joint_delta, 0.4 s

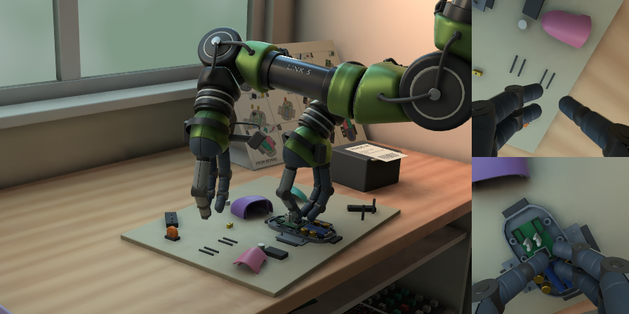R joints -45 6 83 16 -51 154, 408 142 43, 1 0 -100, -42 -91 -1, 4, tips 0 -10 145, 12 11 146, -12 11 147. L joints 6 5 92 -40 -105 -83, 469 330 92, 0 0 -100, -35 94 0, 16, tips 0 17 145, 12 -16 147, -12 -16 146. Torso joints 698. Base. Camera -137 1069 457, 58 -77 -29, -79 -61 3

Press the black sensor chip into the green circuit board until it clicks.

R502502474506517491503t500497502i500499500m500500500 L500503497500500500501t500500500i500500500m500500500 T499 B500500500
